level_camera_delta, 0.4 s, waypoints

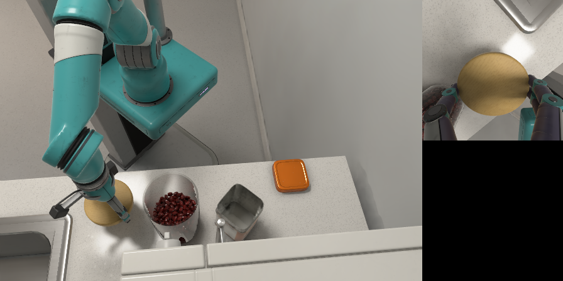R -208 648 210, -4 100 -4, -76 -1 65, 92, tips 0 -53 123, 10 53 124, -10 53 124. Camera 714, 1 88 48, 100 -1 0

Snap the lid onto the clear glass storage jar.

R505417499501473499485t500533499i500471501m500471501
